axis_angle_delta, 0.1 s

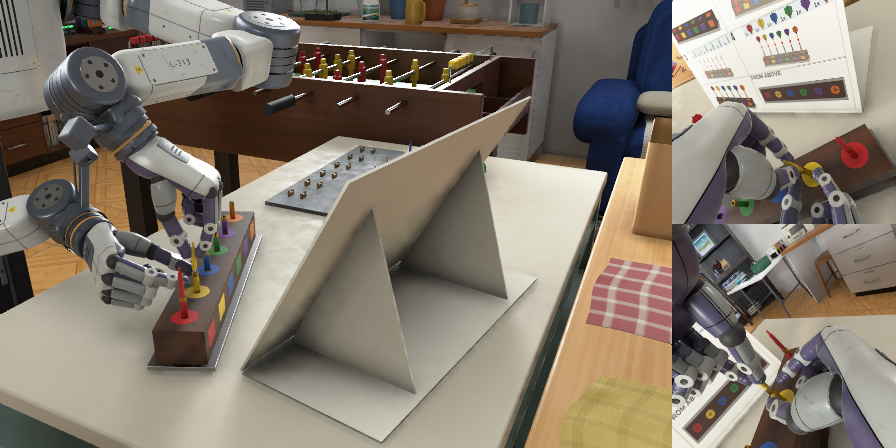R 501 28 76, 77 57 -27, 60 -80 0, 6, tips 15 31 124, 15 63 126, 7 43 74, -10 40 66, -21 39 60. L 513 40 111, 0 0 -100, -74 -67 0, 0, tips 15 -39 125, 16 -55 125, 7 -45 64, -10 -43 57, -22 -41 52. Base. Camera 1098 -397 448, -58 71 -40, 78 63 0

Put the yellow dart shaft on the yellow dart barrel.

right position: 0.6 0.5 -0.2; rotation: -0.32 0.91 0.26 0.1; gripper: 0.6; thumb: 0.0 0.0 0.0; index: 0.0 0.0 0.0; middle: 0.0 0.0 0.0; ring: 0.0 0.0 0.0; little: 0.0 0.0 -0.1
left position: -0.1 0.0 -0.2; thumb: 0.1 -0.6 -0.2; index: 0.1 0.6 -0.2; middle: 0.0 0.0 0.0; ring: 0.0 0.0 0.0; little: 0.0 0.0 0.0
